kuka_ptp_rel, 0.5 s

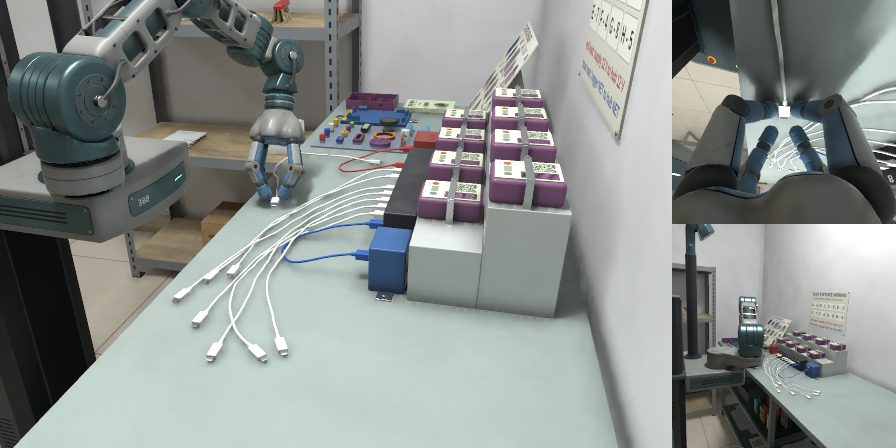R joints 51 -128 54 76 30 72 80, 320 207 828, 6 -43 -90, 86 -43 26, 29, tips 0 -24 157, 24 0 157, 0 24 157, -25 0 158. Torso joints 576. Base. Camera 743 -795 1276, -26 86 -44, 96 28 -1

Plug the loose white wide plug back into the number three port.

PTP_REL {A1 -0.23, A2 0.23, A3 0.06, A4 -0.05, A5 -0.03, A6 0.00, A7 0.03}
GRIP(18.4)
SET_thumb({thumb_x 0.0, thumb_y 4.8, thumb_z -0.7})
SET_index({index_x -4.7, index_y 0.0, index_z 0.2})
SET_middle({middle_x 0.0, middle_y -4.8, middle_z -0.4})
SET_ring({ring_x 5.8, ring_y 0.0, ring_z 0.1})
